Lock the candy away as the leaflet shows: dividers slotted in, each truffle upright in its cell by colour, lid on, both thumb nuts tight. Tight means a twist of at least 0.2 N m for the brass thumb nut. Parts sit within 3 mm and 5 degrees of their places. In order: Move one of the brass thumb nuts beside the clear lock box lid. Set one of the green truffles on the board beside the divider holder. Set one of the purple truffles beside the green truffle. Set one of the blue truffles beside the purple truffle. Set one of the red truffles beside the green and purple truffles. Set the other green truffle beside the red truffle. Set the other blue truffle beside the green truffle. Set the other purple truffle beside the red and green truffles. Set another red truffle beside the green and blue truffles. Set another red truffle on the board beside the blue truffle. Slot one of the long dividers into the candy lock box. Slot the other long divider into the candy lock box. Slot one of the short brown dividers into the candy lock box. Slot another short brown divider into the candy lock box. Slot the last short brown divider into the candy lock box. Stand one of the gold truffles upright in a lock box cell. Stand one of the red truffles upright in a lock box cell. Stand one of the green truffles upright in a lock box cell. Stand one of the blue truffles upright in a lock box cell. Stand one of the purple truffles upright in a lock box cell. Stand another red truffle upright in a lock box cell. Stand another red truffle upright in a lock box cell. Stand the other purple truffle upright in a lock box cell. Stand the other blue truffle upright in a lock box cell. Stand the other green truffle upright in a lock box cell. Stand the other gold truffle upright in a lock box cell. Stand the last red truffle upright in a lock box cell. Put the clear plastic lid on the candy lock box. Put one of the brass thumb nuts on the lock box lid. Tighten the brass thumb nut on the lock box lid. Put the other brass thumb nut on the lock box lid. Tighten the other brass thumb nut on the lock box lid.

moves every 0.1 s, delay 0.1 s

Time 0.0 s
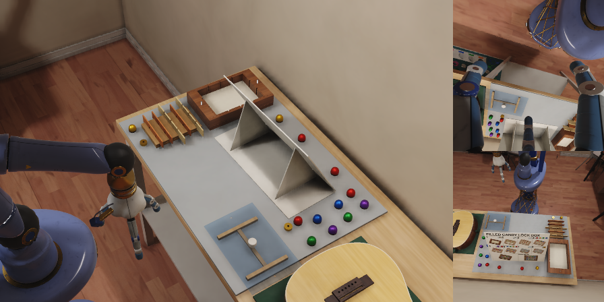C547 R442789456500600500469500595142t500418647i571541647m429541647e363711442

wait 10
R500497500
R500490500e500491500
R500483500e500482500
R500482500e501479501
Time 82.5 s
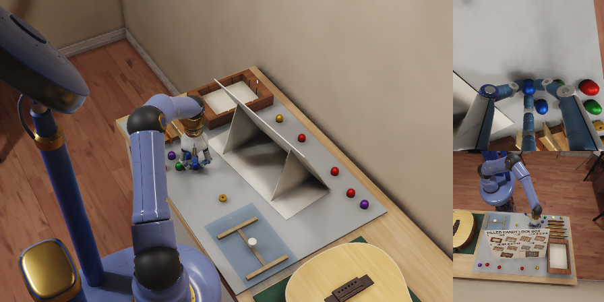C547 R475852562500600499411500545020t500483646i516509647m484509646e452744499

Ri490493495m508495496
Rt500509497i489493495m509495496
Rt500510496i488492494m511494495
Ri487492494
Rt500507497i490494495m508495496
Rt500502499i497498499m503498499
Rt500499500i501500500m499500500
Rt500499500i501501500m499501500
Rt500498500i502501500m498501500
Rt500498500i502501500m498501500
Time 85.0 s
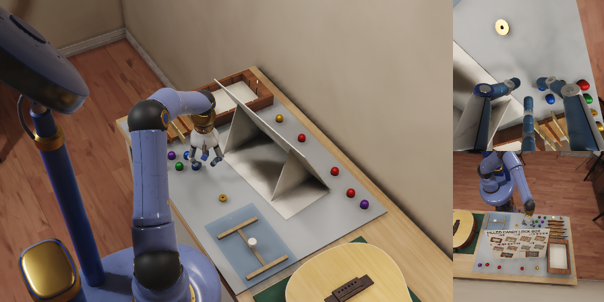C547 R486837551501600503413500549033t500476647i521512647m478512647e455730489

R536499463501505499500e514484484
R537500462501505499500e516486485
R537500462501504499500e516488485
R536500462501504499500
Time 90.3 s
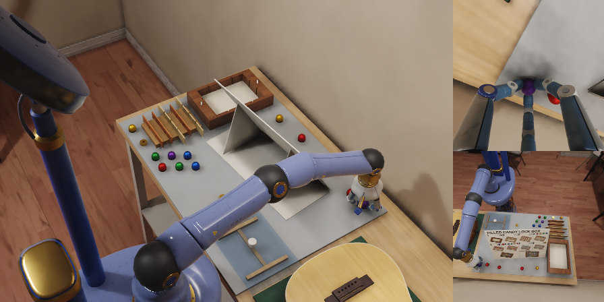C547 R608852522515597519442493581021t500481646i516510647m485508647e528772476

R481478486500502500500t500508497m509495495
R467488478
R458494473500502500500i489492495m510495495
R456498471500502501500t500510496i488492494m511495495
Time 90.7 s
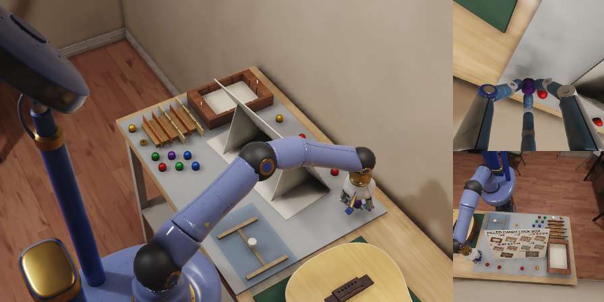C547 R598844515516597520443492582021t500481647i516510647m485508646e519754478

R455500472499502501500t500511495i487491493m512494494
R454500474499502501500e474465492
R452500480499502501500e473470493
R450501486499503501500e473473493
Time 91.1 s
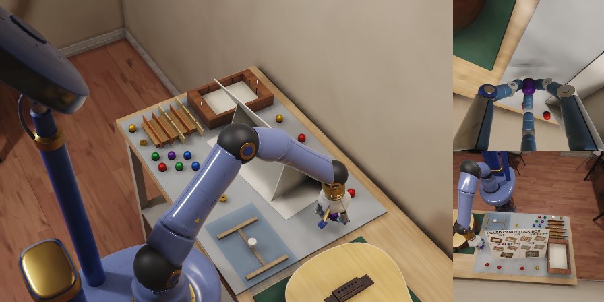C547 R576844502517597520447492584020t500481646i516509647m485508646e504731473

R449501493499503501500e473477495
R448501501499502502500e472481498
R448501509499502501500e470485502
R450501514499502501500e469488504
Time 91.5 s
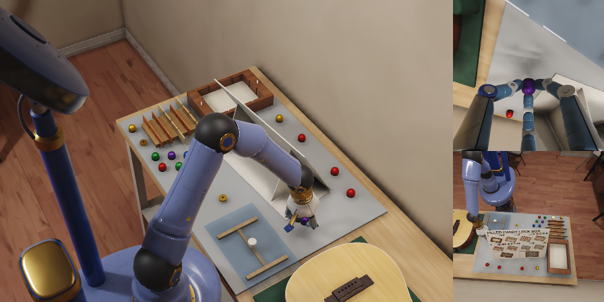C547 R553844502518597518450493586020t500481646i516509647m485508646e491721471

R451500519500502501500t500509496i489492494m510495495e469492507
R453500522500502501500t500510496i487491493m511494494
R454501524499502501500t500509496i489492494m510494495
R454501524499502501500t500507497i491493495m508496496
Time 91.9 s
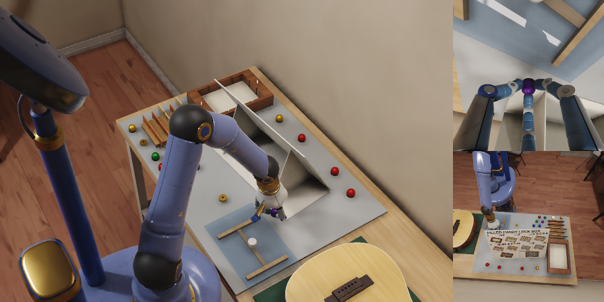C547 R534844509518597518453492588020t500481646i516509647m485508646e481719473

R453500524500502501500t500508497i490492495m508495496
R454500523500502500500i491493495m508496496
R454500523500502500500i489492494m509495495
R454500524500502501500i491493495m508496496e459506508
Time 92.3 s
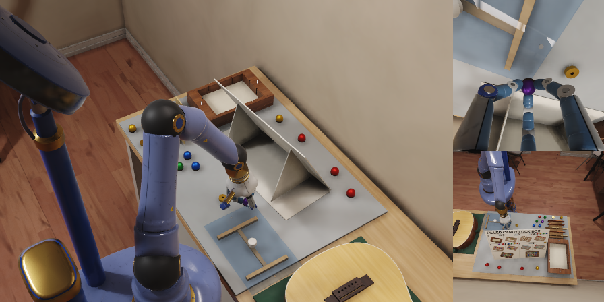C547 R514844520518597517456493589021t500481647i516509647m485508646e465718477

R454500524500503501500
R454500524t500509496i489493495m509495496
R454500523500502500500t500510496i488492494m510495495
R454500523500502500500t500509496i489492495m509495496
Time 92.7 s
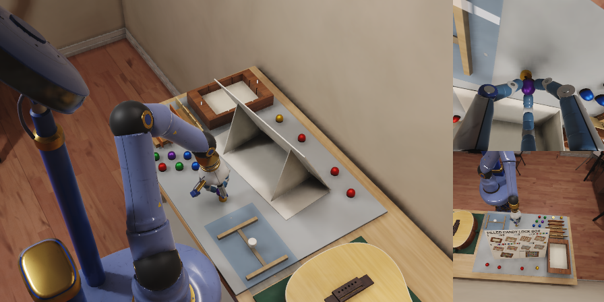C547 R493844530519597516459493591021t500481647i516509647m485508646e447722479

R454500524500502500500i490493495m508496496
R455500523500502500500t500510496i489492494m510495495e464515500
R454501523500502501500t500509496i490493495m508495496e465517499
R454503523500502501500t500508496i491493495m508496496
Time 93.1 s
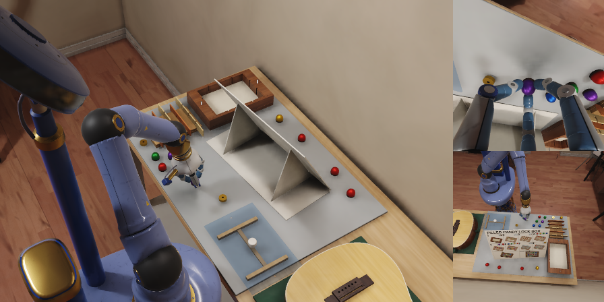C547 R473844541519597515462493592021t500481647i516509647m485508646e430728479

R460509521501502500500
R466516518i490492495
R478519512
R491516505
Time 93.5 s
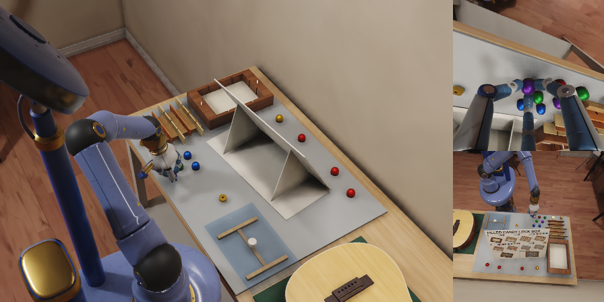C547 R456849549520597515464493593021t500481646i516509647m485508646e419737480

R499509501500501501500t500510496i488492494m510494495
R500503500t500508497i491493495m507496496
Rt500508497i489492494m509494495
Rt500509497i488491494m510493495
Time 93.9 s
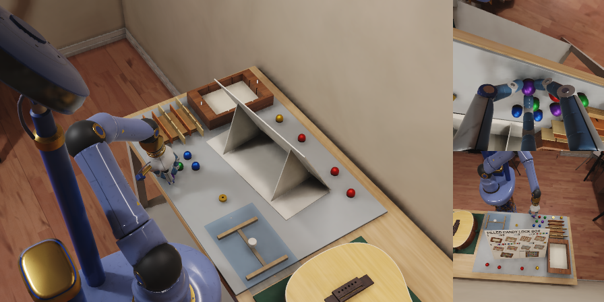C547 R455852550519597515465493594021t500481646i516509647m485509646e418740483

Rt500510496i487490493m512492494
hold
R500500500m512493494
hold
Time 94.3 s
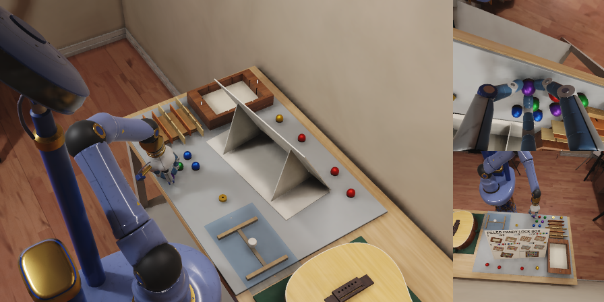C547 R455852550519597515465493594020t500481646i516509647m485508646e418740483

hold
hold
R500500500
hold
hold
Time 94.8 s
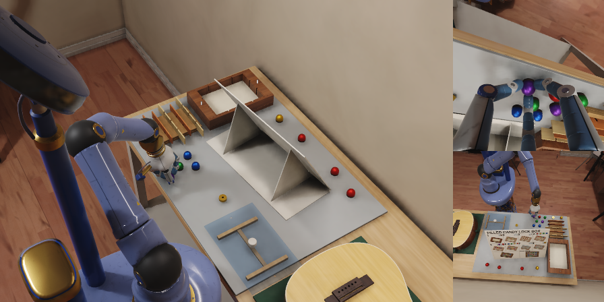C547 R455852550519597515465493594020t500481646i516509647m485508646e418740482

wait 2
Rt500505498i493495497m506496497
Rt500499500i499500500m501500500
Ri501500500m499500500
Rt500498500i501501500m499501500
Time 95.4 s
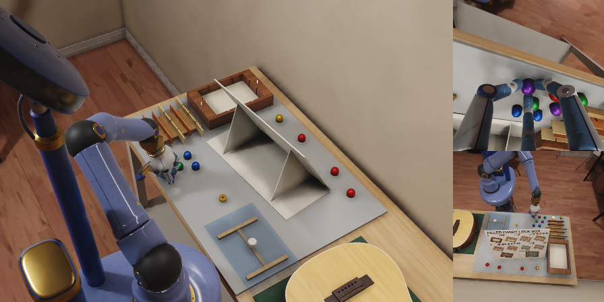C547 R455852550519597515465493594022t500480646i517510647m484509647e418740482

Rt500498500i502501500m498501500
Rt500497500i502501500m498501500
Rt500495500i506503500m494504500
Rt500496500i505502499m495503500
Ri503502499
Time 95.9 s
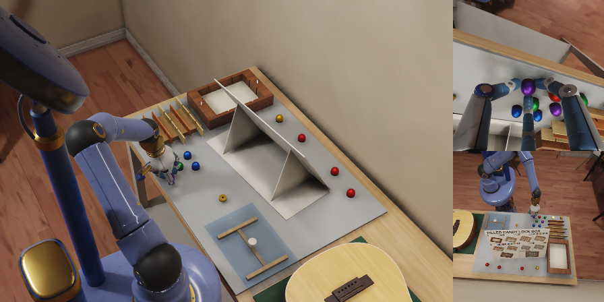C547 R455852550519597515465492594032t500475647i520512647m480511647e418739482

hold
hold
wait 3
R502487499t500502499i498498499m503499499
R505474497t500505498i494496497m507496497
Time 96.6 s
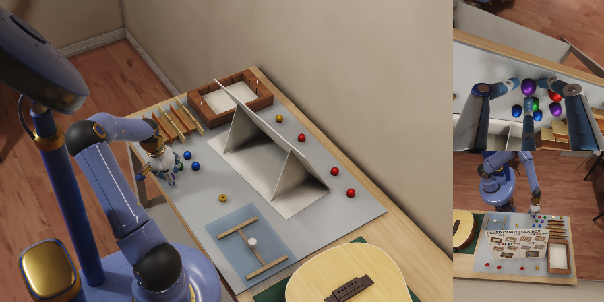C547 R455852550519597515465493593036t500474646i522513646m477513647e418738481

R515468491500499500500t500501499i498499499m502499499
R528468485500498500500t500504499i495497498m505497498
R538478480500497500500t500506498i493496497m508496497e520477490
R544490477499497499500t500508498i491495497m509495496e524482495
